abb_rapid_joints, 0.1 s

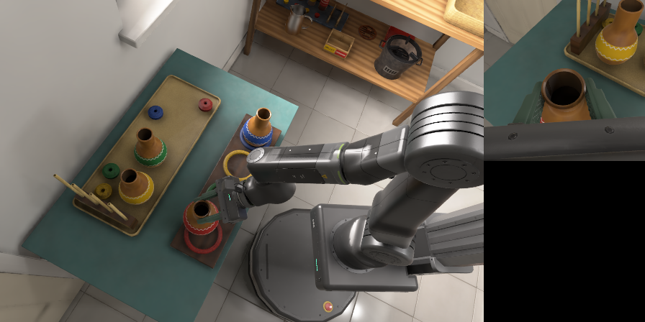R joints 20 28 109 100 26 57, 534 -62 189, 77 17 -61, 22 -98 1, 47. Torso joints 483. Base. Camera 524 130 991, -11 -39 -91, -99 -1 13
MoveAbsJ [20.4,27.7,109.4,99.7,25.9,57.3], vmax, fine, tool0;
g_MoveTo 46.7;
Set_torso [483.1];
Set_base [0.0,0.0,0.0];

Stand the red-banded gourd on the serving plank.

MoveAbsJ [17.7,27.9,111.2,103.3,25.9,53.9], vmax, fine, tool0;
g_MoveTo 37.2;
Set_base [0.1,0.1,0.0];
